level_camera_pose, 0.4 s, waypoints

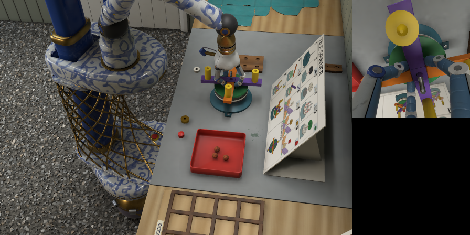R 104 1129 1204, 3 100 2, 82 -3 57, 38, tips 0 -13 146, 29 17 146, -29 17 146. Base. Camera 1228, -5 73 68, 100 7 0
R526782551503600502582497557038t500500500i500500500m500500500 B500500500

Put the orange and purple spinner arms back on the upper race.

R526780551503600502582497558073t500475501i512507500m488507500
